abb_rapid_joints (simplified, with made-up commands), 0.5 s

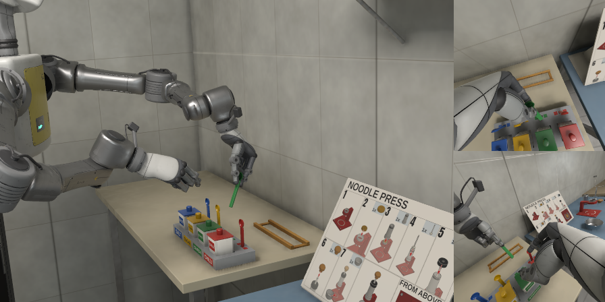R joints 20 71 -54 139 -6 -60 143, 540 -229 221, 44 61 -65, 81 -58 0, 24, tips 14 23 134, 16 79 135, 7 48 77, -11 43 70. L joints 82 15 -77 76 69 -77 116, 684 -144 192, -27 -42 -87, -76 -46 46, 0, tips 17 -42 134, 18 -59 135, 7 -49 68, -11 -47 60. Torso joints 794. Base. Camera 543 -1687 612, 7 98 -21, 99 -8 -6
T_ROB_R: MoveAbsJ [19.6,71.0,-54.5,139.0,-6.1,-60.2,142.9], v10, fine, tool0;
T_ROB_R: g_MoveTo 24.2;
T_ROB_R: Set_thumb [14.0,22.9,133.9];
T_ROB_R: Set_index [16.4,78.8,135.5];
T_ROB_R: Set_middle [6.7,48.0,77.1];
T_ROB_R: Set_ring [-10.6,43.2,70.2];
T_ROB_L: MoveAbsJ [81.7,15.0,-76.9,75.8,69.0,-77.3,116.2], v10, fine, tool0;
T_ROB_L: g_MoveTo 0.0;
T_ROB_L: Set_thumb [17.1,-41.9,134.0];
T_ROB_L: Set_index [17.7,-59.2,135.4];
T_ROB_L: Set_middle [7.0,-48.5,68.1];
T_ROB_L: Set_ring [-11.0,-47.1,60.1];
Set_torso [793.8];
Set_base [0.0,0.0,0.0];

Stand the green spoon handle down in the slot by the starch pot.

T_ROB_R: MoveAbsJ [13.9,76.8,-54.1,140.1,-8.2,-52.1,141.3], v100, fine, tool0;
T_ROB_R: g_MoveTo 24.4;
T_ROB_R: Set_thumb [14.2,23.1,133.9];
T_ROB_R: Set_index [16.1,77.9,135.4];
T_ROB_R: Set_middle [6.8,47.5,80.0];
T_ROB_R: Set_ring [-10.6,43.4,71.2];
T_ROB_L: MoveAbsJ [81.3,11.6,-88.6,82.3,50.6,-78.9,125.3], v100, fine, tool0;
T_ROB_L: Set_thumb [18.1,-52.4,130.3];
T_ROB_L: Set_index [19.4,-47.2,130.5];
T_ROB_L: Set_middle [7.0,-47.9,68.3];
T_ROB_L: Set_ring [-11.0,-46.5,60.5];
